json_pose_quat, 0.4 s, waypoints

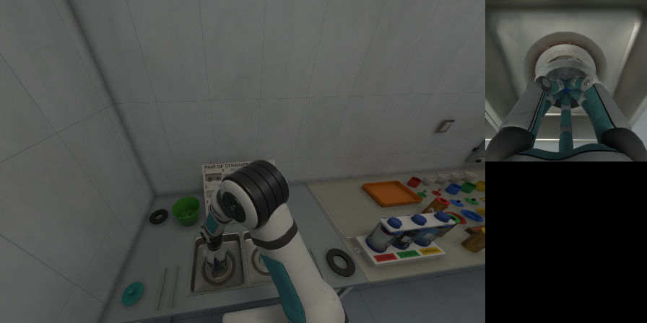R 399 247 828, 0 0 -100, 81 59 -1, 10, tips 0 -12 147, 13 -4 146, 8 11 147, -8 10 146, -12 -4 147. Base. Camera 30 178 1648, 81 -10 -57, -13 -99 0
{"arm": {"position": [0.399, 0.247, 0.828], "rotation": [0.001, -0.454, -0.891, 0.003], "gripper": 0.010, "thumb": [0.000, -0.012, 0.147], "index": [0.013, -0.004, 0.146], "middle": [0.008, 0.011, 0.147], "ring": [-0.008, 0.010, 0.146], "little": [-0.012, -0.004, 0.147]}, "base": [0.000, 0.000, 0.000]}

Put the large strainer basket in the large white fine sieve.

{"arm": {"position": [0.398, 0.247, 0.787], "rotation": [0.002, -0.453, -0.891, 0.001], "gripper": 0.000, "thumb": [0.000, -0.006, 0.143], "index": [0.005, -0.003, 0.142], "middle": [0.002, 0.003, 0.141], "ring": [-0.003, 0.003, 0.142], "little": [-0.003, -0.001, 0.142]}}
